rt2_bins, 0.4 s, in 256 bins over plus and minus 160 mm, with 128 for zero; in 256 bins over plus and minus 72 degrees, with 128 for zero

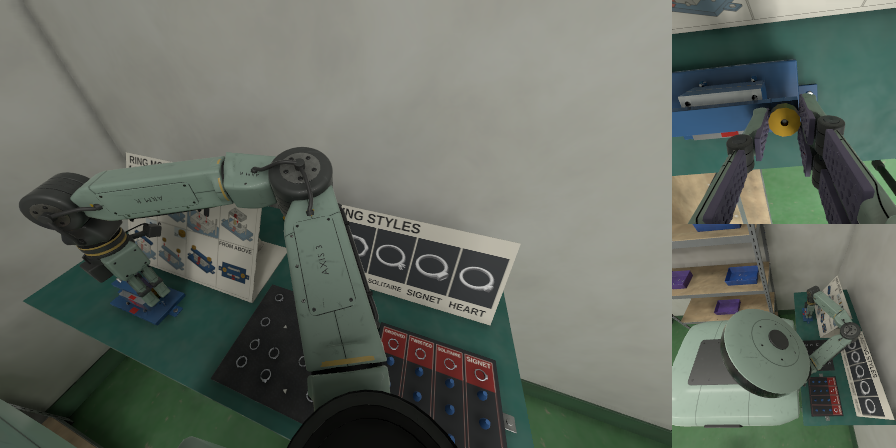R 364 516 876, 0 0 -100, -11 -99 0, 25. Base. Head 20 42. Camera 234 29 1335, 70 25 -67, 34 -94 0

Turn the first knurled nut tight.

0 128 127 128 127 128 116 255 128 128 128 128 128
